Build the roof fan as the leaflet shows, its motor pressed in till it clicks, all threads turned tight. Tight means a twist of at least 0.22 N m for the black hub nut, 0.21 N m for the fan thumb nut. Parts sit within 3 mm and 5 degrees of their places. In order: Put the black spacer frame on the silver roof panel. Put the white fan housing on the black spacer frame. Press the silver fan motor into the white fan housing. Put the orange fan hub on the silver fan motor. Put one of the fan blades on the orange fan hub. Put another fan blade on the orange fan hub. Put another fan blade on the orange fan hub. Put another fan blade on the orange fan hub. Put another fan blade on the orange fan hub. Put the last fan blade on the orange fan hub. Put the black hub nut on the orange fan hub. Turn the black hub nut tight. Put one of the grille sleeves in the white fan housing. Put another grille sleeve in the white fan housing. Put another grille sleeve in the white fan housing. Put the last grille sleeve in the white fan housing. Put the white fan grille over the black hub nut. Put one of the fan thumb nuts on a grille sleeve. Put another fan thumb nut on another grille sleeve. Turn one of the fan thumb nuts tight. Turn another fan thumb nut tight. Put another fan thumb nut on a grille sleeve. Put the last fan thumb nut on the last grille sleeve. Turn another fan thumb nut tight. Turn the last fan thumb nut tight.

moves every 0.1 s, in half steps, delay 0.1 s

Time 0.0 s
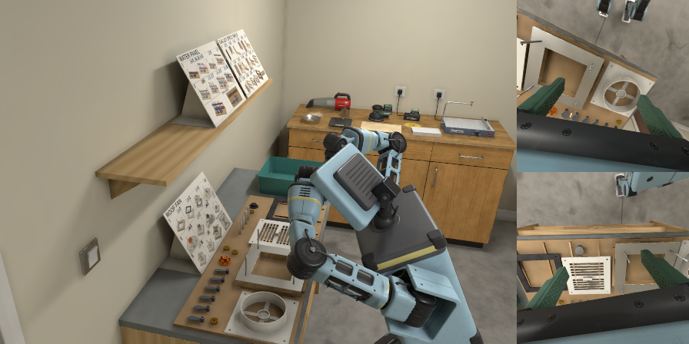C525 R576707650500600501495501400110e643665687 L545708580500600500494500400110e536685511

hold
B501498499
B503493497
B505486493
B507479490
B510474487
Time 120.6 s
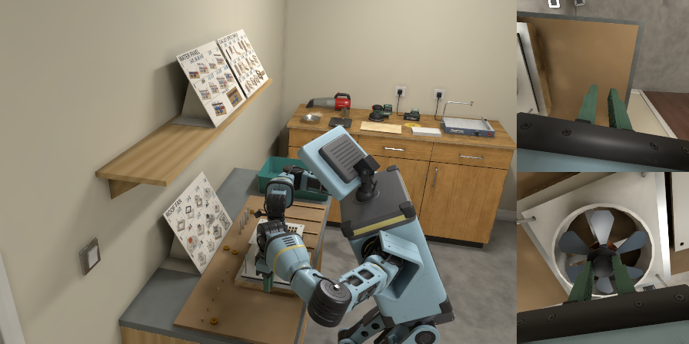C525 R521755619500600500543500590028e541708693 L513740544500600500459500409017e549697478

R500500500501604498500
R498500499501604498500e499492497
R498500499501606498500
R500500500499604497500
R500500500499604497500e500494500
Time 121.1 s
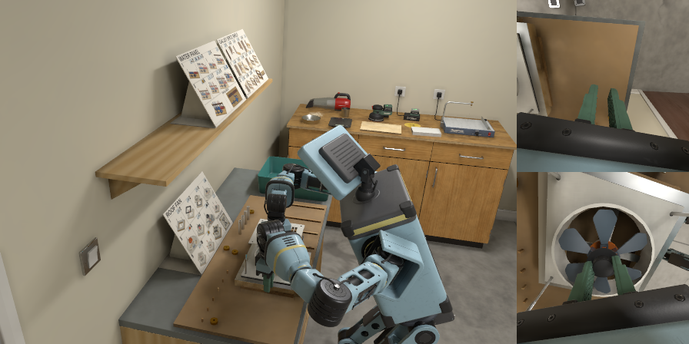C525 R521755619500600500599500515028e541706693 L513740544500600500459500409017e549697478

R498500499499606497500
R498500499499606497500
R498500499499604497500e501490498
R498500499499604497500
R497500501499606497500
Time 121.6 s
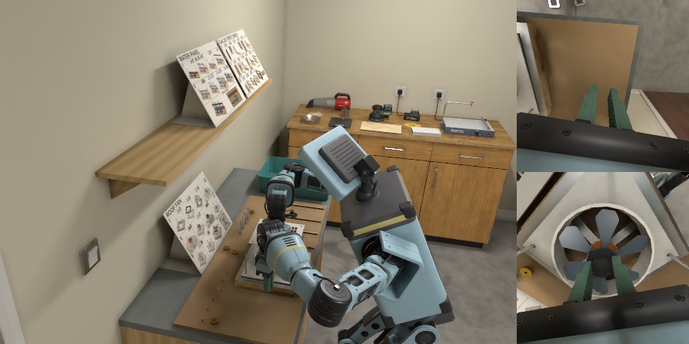C525 R522755619500600500568500427028e541705693 L513740544500600500459500409017e549697478

R497500501498606499500
R497500501498604499500e502488501
R497500501498604499500
R497500501498606499500
R496500502500606500500
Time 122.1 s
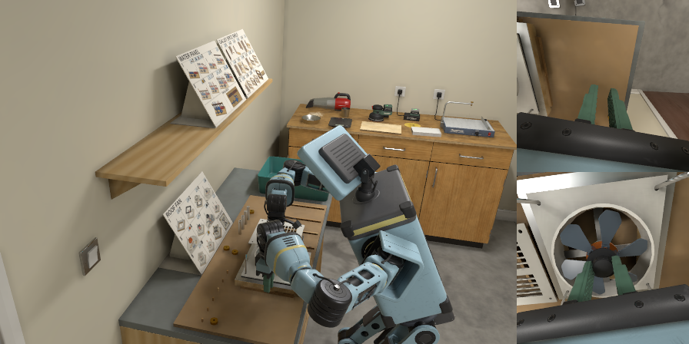C525 R522755619500600500478500403028e541702693 L513740544500600500459500409017e549697478

R496500502500604500500e503484502
R496500502500606500500
R496500502500602500500
R496500502500586500500
R498500503501564498500
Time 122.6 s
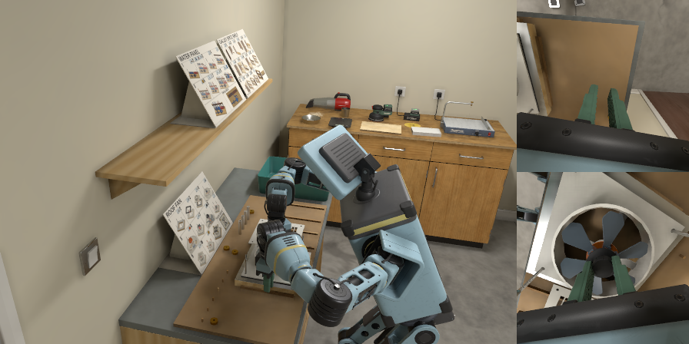C525 R522755618500600500407500463028e542700693 L513740544500600500459500409017e549696478

R498500503501536498500
hold
R498500503500502500500
hold
hold
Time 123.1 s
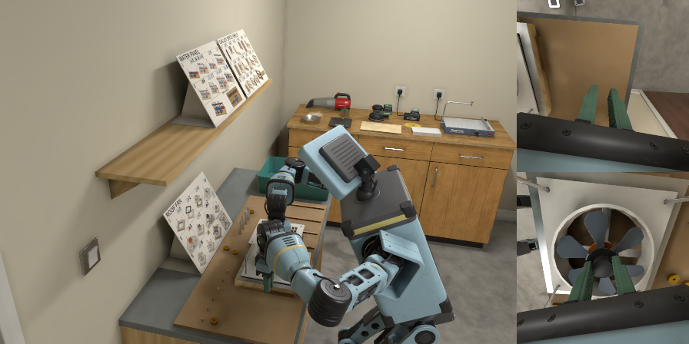C525 R522755619500600500400499493028e542699693 L513740544500600500459500409017e549696478

R499500502501474498510
R499500502500446500500e499498497
R499500502500418500500
R499500502502398501500
R497500501502390501500
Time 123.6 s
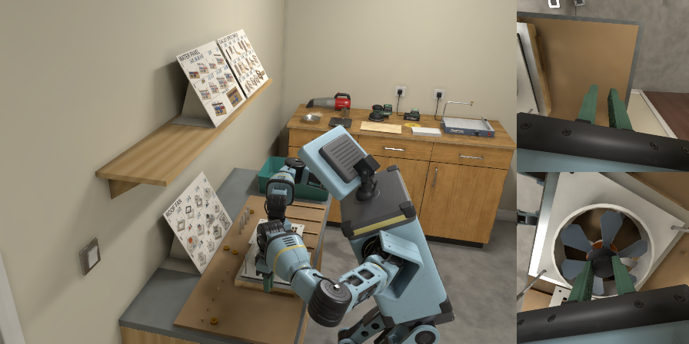C525 R522755619500600500413500450028e542700693 L513740544500600500459500409017e549697478

R497500501499388502500e498510499
R499500502500388500500
R500500500502388501500
R501500498499388502500e498508499
R500500500500390500500
